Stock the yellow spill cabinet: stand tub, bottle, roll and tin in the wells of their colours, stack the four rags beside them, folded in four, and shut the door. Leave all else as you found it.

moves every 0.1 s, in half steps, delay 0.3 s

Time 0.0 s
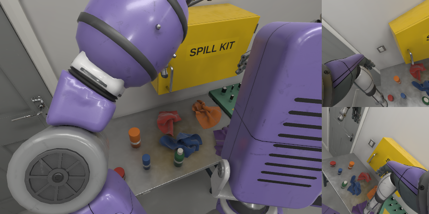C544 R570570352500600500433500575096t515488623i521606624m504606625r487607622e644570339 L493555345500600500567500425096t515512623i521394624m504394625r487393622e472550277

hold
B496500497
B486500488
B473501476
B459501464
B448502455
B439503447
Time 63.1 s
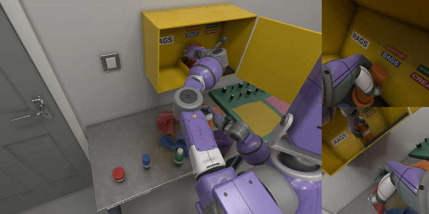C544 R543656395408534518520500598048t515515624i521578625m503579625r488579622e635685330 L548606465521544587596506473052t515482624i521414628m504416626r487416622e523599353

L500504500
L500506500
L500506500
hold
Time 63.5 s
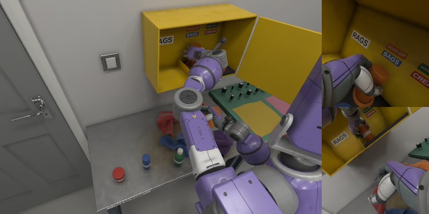C544 R543656395408534518520500598048t515515624i521578625m503579625r488579622e635685330 L548607465521544587596506473051t515482624i520415628m504416625r487417622e523600353

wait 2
L500502500
L500504500
L502506499
L502506499
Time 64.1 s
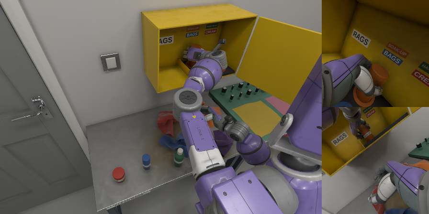C544 R543656395408534518520500598048t515515624i521578625m503579625r488579622e635685330 L548608465521544587596506473051t515482624i520415628m504417625r487417622e523600353

L499508498
L499506498
L500504500
hold
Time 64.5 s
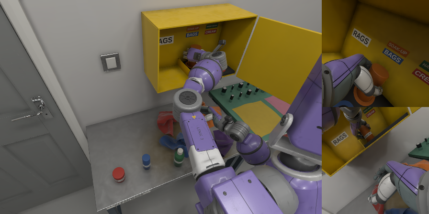C544 R543656395408534518520500598048t515515624i521578625m503579625r488579622e635685330 L548609465521544587596506473051t515482624i520415628m504417625r487417622e523601353

L500500500
hold
Lt500484497m501513497r500501500
Lt500495499i500501500m500505499r500501500
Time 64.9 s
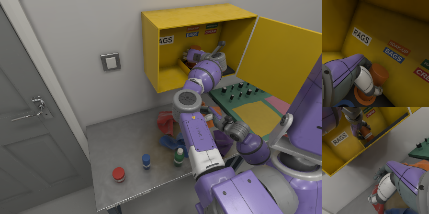C544 R543656395408534518520500598048t515515624i521578625m503579625r488579622e635685330 L548610465521544587596506473052t515482624i520415628m504416625r487417622e523602354

Lt500501500i500499500m500499500r500499500
Lt500501500i500498500m500499500r500498500
Lt500501500i500497500m500498500r500497500
Lt500502500i500497501m500498500r500497500
Lt500507500i500493500m500494500r500494500
Lt500517500i501488498m500492500r500491500
Lt500515500i501488497
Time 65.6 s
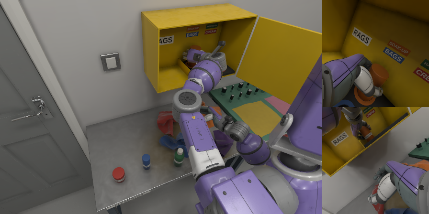C544 R543656395408534518520500598048t515515624i521578625m503579625r488579622e635685330 L548610465522544587596506473056t515484624i520412628m504414625r487414622e523602353

Li501490497
Lt500503500i501494498
Li500497499
Li500499500
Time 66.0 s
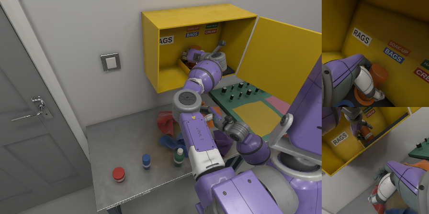C544 R543656395408534518520500598048t515515624i521578625m503579625r488579622e635685330 L548610465521544587596506473081t515499624i520401626m504406625r487406622e523602353

Li500500499
Li500501499
Rt500497500i500503500m501503500r500503500 L501500497i500503499
Rt500492500i500508500m501508500r500509500 L498496489i500503500
Rt500486500i500513500m500513500r500514500 L495492482i500504500
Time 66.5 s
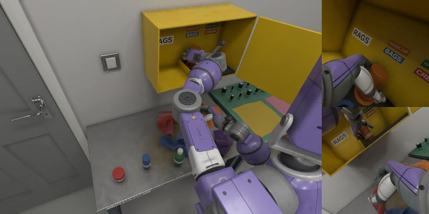C544 R543656395408534518520500598048t515515624i521578625m503579625r488579622e635685330 L548610465521544587596506473083t515501625i521401626m504406625r487405622e523602353

Rt500487500i500513500m500513500r500513500 L493488476e473486492
L494490473
L493488468
L493488464
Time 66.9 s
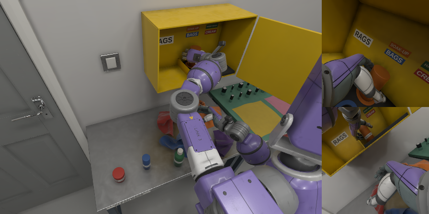C544 R543656395408534518520500598068t515505624i521589625m504589625r488590622e635685330 L547609462521544587596506473081t515501625i521405625m504406625r487405622e520601353

L493486457
L494488451
L493490442499502498500e450492476
L489490433499504498500e445492472
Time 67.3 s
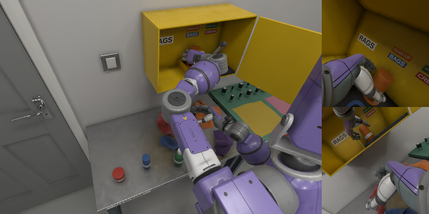C544 R543656395408534518520500598080t514499624i521594625m504594625r488595622e635685330 L546606456521544587596506473080t515501625i521406625m504406625r487405622e514599351

L485494424499506498500e438494465
L484496415496510498500e433496458
L481502407496512498500e427498448
L479504401496514498500
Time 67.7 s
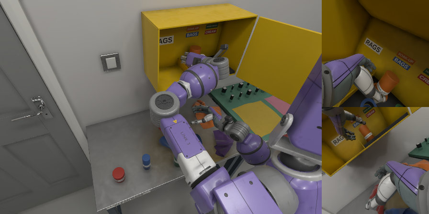C544 R543656395408534518519500598080t514499624i521594625m504594625r488595622e635685330 L543604441524543587596505471080t515501625i521406625m504406625r487405622e501598344

L477506397495516496500
L477508397493516497500e431506430
L469514403493514497500e434506424
L467516419496514498500e440510422
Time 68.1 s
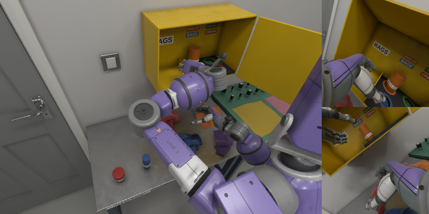C544 R543656395408534518519500598080t514499624i521594625m504594625r488595622e635685330 L540605424531545584593503464080t515501625i521406625m504406625r487405622e489598336

L475514449
L491506480
hold
hold
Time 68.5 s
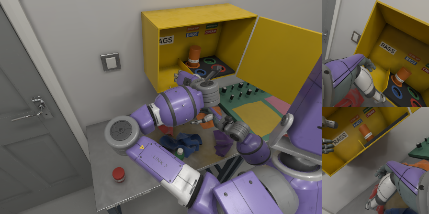C544 R543656395408534518519500598080t515499624i521594625m504594625r488595622e635685330 L534607404540546579589501455080t515501625i521406625m504406625r487405622e474600319

hold
hold
hold
R499500498
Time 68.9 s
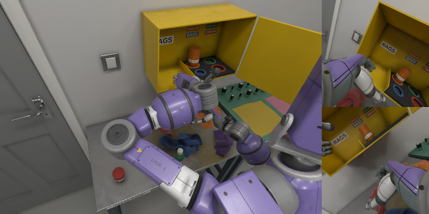C544 R543656395408534518520500598080t515499624i521594625m504594625r488595622e635685330 L534608404540547579589500454080t515501625i521406625m504406625r487405622e474600319

hold
hold
hold
Re506498506 L473516477498504501500
R501500502 L444532453497508499500
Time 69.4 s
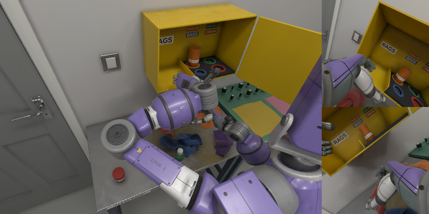C544 R543656395408534518520500598080t515499624i521594625m504594625r488595622e635685330 L534607404540547579589500454080t515501625i521406625m504406625r487405622e474600319

R500500500e509496511 L423546443497510499500
L420550450498510501500
L419554458497510502500
R501502494 L419554458497508502500
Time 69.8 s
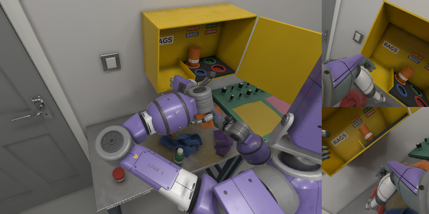C544 R543656395408534518520500598080t515499624i521594625m504594625r488595622e636685331 L527612398543547577587500451080t515501625i521406625m504406625r487405622e467605305

R495516460499504496500e505504479 L419554455498508501500
R487532424497506492500e510506464 L423554453498508501500
R486542404498508489500e511506456 L423560450497508499500
R487540402498508489500e509506456 L432560449500506500500
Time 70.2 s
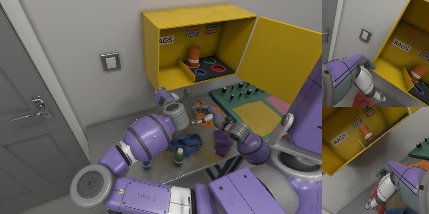C544 R543656394408534519520500598080t515499624i521594625m504594625r488595622e637685330 L511622390547549573584500446080t515501625i521406625m504406625r487405622e462610281

R487542402498508489500e506504462 L437566446500504500500
R486542404497508492500e499504452 L444568441
R486544415497506492500 L448568441500502500500
R487548427497504492500 L449570438
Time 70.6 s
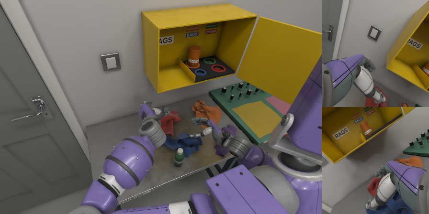C544 R541665375412541523526500597080t515499624i521594625m504594625r488595622e638686321 L496635379551550571581500442080t515501625i521406625m504406625r487405622e464610259

R489550445 L449570438500502500500
R490554456501502497500e512498468 L449570438
R492556470 L449572438497502499500
R492554481499500498500 L452566443
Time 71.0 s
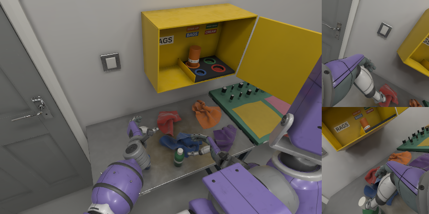C544 R538674359415546526530500595080t515499624i521594625m504594625r488595622e638686309 L485648367551550570580500441080t515501625i521406625m504406625r487405622e468608246

R496536491 L470544462500502500500
hold
L499504498
hold
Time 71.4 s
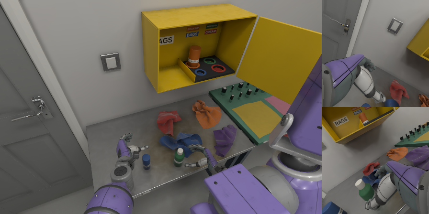C544 R536685353416547527530500595080t515499624i521594625m504594625r488595622e640686306 L475662355552550569580500440080t515501625i521406625m504406625r487405622e472611238

hold
hold
R483508504
R468516510
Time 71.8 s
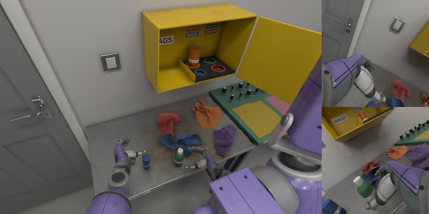C544 R536685353416547527530500595080t515499624i521594625m504594625r488595622e640685306 L474663354553550569579500439080t515501625i521406625m504406625r487405622e472611238

R460520512
R463518513
R468514510e470502513
R472510509
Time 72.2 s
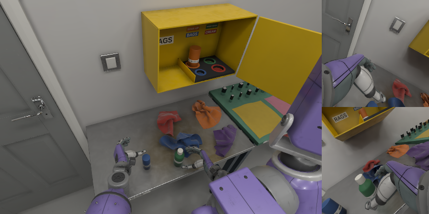C544 R531688354416547527530500595080t515499624i521594625m504594625r488595622e636686307 L474663354553550569579500439080t515501625i521406625m504406625r487405622e472611238

R482506505
hold
hold
hold
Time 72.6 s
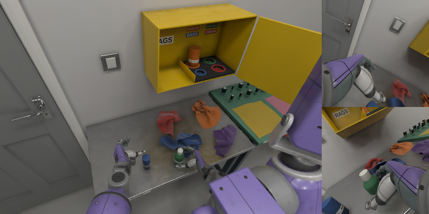C544 R526690356416547527530500595080t515499624i521594625m504594625r488595622e630686309 L474663354553550569579500439080t515501625i521406625m504406625r487405622e472611238

hold
Rt500503500i500497500m500497500r500498500
Rt500505500i500495500m500495500r500496500
Rt500505500i500495500m500495500r500496500
Rt500505500i500495500m500495500r500496500
Rt500505500i500495500m500495500r500496500
Rt500505500i500495500m500495500r500496500
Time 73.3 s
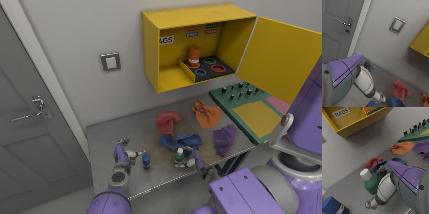C544 R526690356416547527530500595072t515503624i521590625m504590625r488592622e630686309 L474663354553550569579500439080t515501625i521406625m504406625r487405622e472611238

Rt500505500i500495500m500495500r500495500
Rt500505500i500495500m500495500r500495500
Rt500504500i500495500m500495500r500495500
Rt500504500i500495500m500495500r500495500
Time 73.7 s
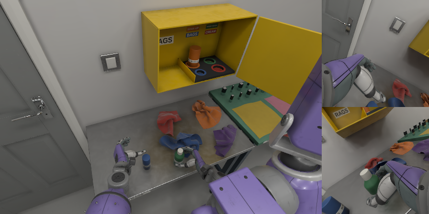C544 R526690356416547527530500595060t515509624i521584625m504584625r488587622e630686309 L474663354553550569579500439080t515501625i521406625m504406625r487405622e472611238

Rt500504500i500495500m500495500r500495500
Rt500504500i500495500m500495500r500495500
Rt500504500i500495500m500495500r500495500
Rt500504500i500495500m499500500r500495500
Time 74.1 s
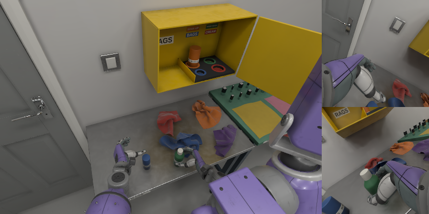C544 R526690356416547527530500595051t515513624i521579625m504579625r488581622e630686309 L474663354553550569579500439080t515501625i521406625m504406625r487405622e472611238

Rt500499500i500495500m500501500r500495500
R500500500t501508499i500496499m500497499r500494500
Rt502519497i500491498m500493499
Rt502528494i500487497m500491498r500496499
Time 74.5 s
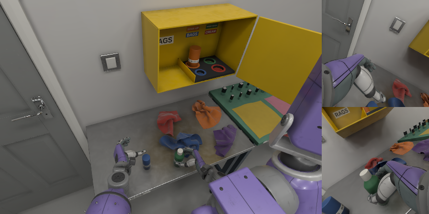C544 R526690356416547527530500595045t515516624i521574626m504577625r488574622e630686309 L474663354553550569579500439080t515501625i521406625m504406625r487405622e472611238

Rt502526494m500493498r500495499
Rt502527493i499485497m500491498
hold
hold
Rt501526494
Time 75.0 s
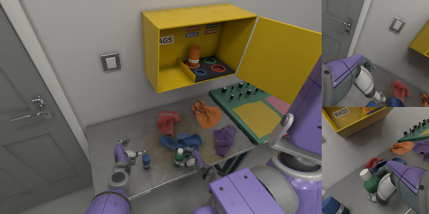C544 R526690356416547527530500595041t515518624i521573625m504575625r488572622e630686309 L474663354553550569579500439080t515501625i521406625m504406625r487405622e472611238

R500498500
R500486500
R501472502
R500458507
R500452517499502503500
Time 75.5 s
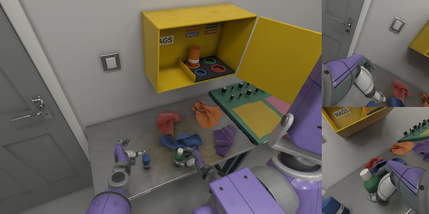C544 R526690356416547527530500595041t515518624i521573625m503574625r487572622e630686309 L474663354553550569579500439080t515501625i521406625m504406625r487405622e472611238

R500444532501504502500e473500518
R500440543500506500500e467500527
R501432555500508500500e456498532
R501428562500508500500t500527493e454496553
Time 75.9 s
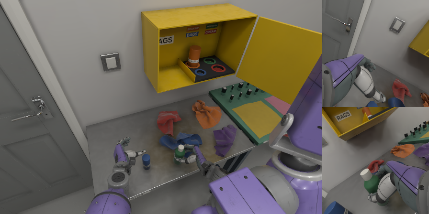C544 R526683358416547527531500595041t515518624i520573625m503574625r487572622e628686309 L474663354553550569579500439080t515501625i521406625m504406625r487405622e472611238

R506420566500510500500e453492577
R510420565500510500500e460484594
R519418564500510500500e463480588
R524420561500510500500e470474588
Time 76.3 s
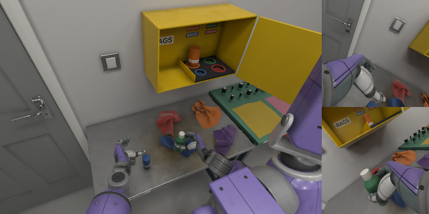C544 R526668370417547532536500593041t515518624i520573625m503574625r487572622e618686321 L474663354553550569579500439080t515501625i521406625m504406625r487405622e472611238

R529418558500510500500e468472577
R534416557502512499500e470464581
R534418554502512499500e473460578
R534418554500512500500e472458569
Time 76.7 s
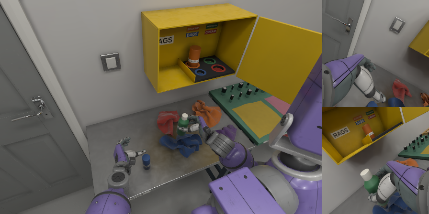C544 R530651383420547537543500591041t515518624i520573625m503574625r487572622e611681338 L474663354553550569579500439080t515501625i521406625m504406625r487405622e472611238

R537420555500512500500e472456562
R541422554500512500500e484448573
R547428553500514500500e493448572
R554430555500516500500e494452559
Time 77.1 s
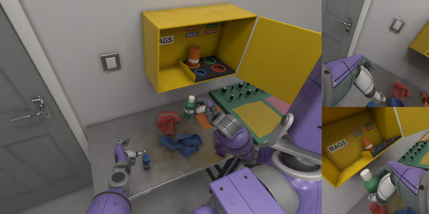C544 R536637393423547543549500587041t515518624i520573625m503574625r487572622e607675350 L474663354553550569579500439080t515501625i521406625m504406625r487405622e472611238

R560436554500516500500e497458545
R565442550500518500500
R568444551502520499500e493470529
R569448552502520499500e482474517
